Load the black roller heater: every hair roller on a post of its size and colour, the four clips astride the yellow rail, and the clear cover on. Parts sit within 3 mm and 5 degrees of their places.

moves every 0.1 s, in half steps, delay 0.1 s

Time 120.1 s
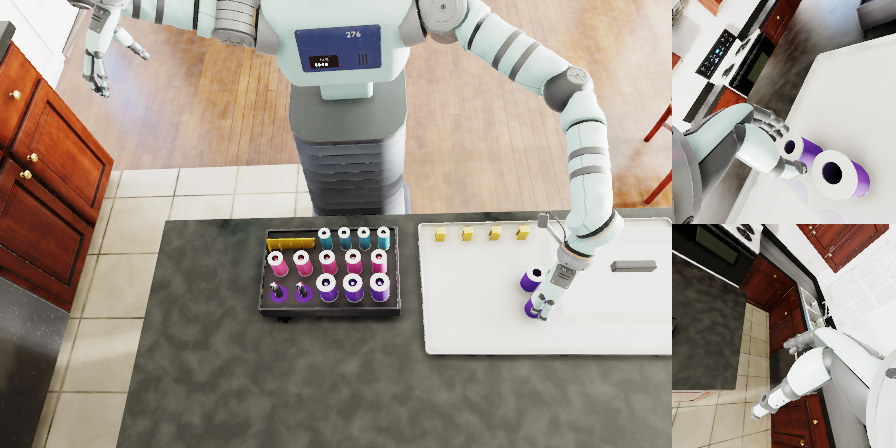C561 R393646407500600500442500419081t513490603i518589604m503590605e359643469 L581745331500600500548500588046t512490605i518432606m503431605e598693422

L497502504t500493499i500504499m500502499
Lt500497500i500506500m500504500
Lt500496500i500506500
Lt500501500i500500499m500504500
Lt500495499i500503499m500499500
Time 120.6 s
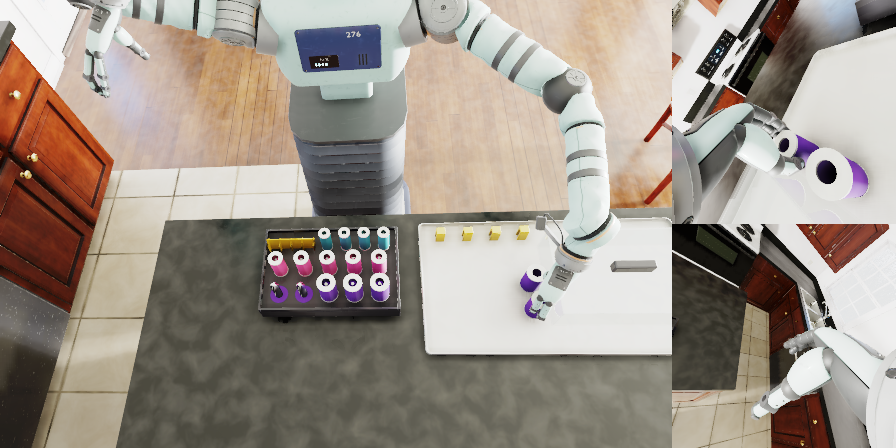C561 R393646408500600500442500419081t513490603i518589604m503590605e359643469 L580747331500600500548500588035t513485605i518438606m503437605e598694423

Lt501489498i499506498m500501499
L500490502t501484497i499509499m500503499
L500464502
L500434502i500510498m501504499
L499412504
L495402505
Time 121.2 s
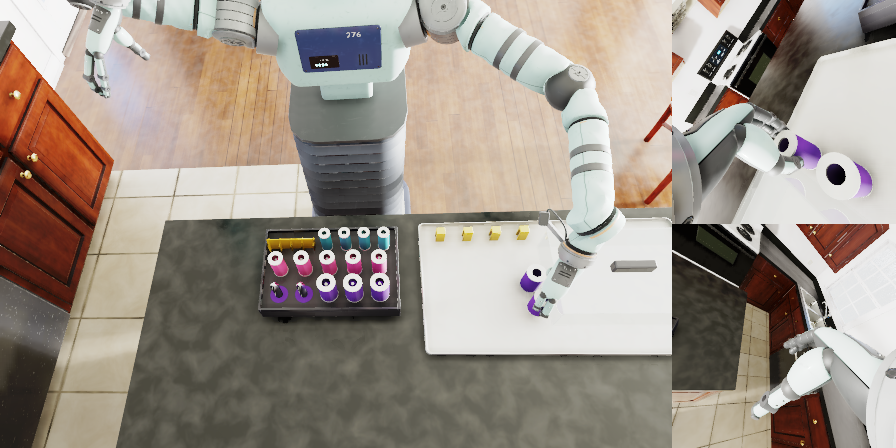C561 R393646407500600500442500419081t513490603i518589604m503590605e359643469 L581740331500600499548500588033t513483604i518438605m503437605e598691423

L481410505500502500500
L463428504
L440450506500502500500
L419468509500504500500e491480490
L405484509500504500500e486484486
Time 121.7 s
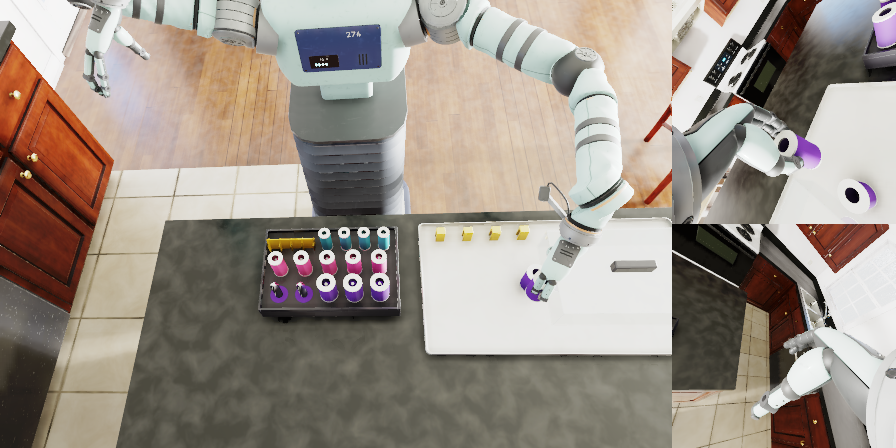C561 R393646408500600500442500419081t513490603i518589604m503590605e359643469 L572719332500600499550500587033t512483604i518439605m504437605e599681423

L397494509500504502500
L397494511500504502500
L397496511500504500500
L397496511500504500500
L397498511500504500500
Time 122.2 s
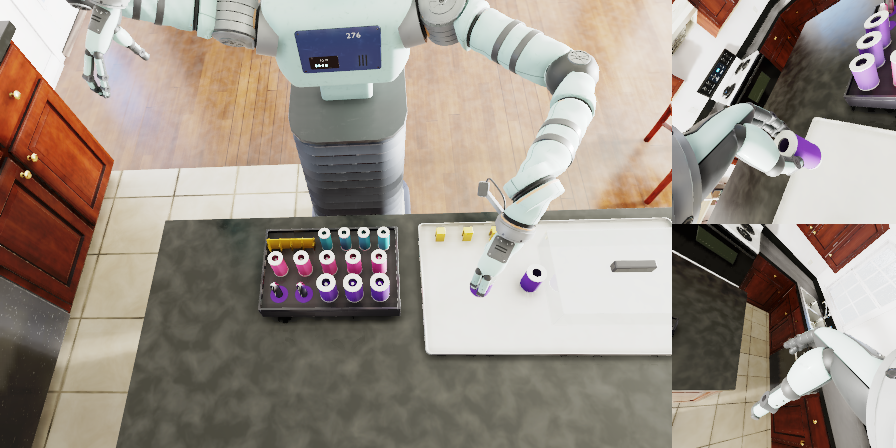C561 R393646407500600500442500419081t513490603i518589604m503590605e360643469 L544717334501600499553500585033t512483604i518439605m504437605e593678417

L397498511500504502500
L397496511500504502500
L397496509500504500500
L397496509500504500500t502486497
L397498511500504500500
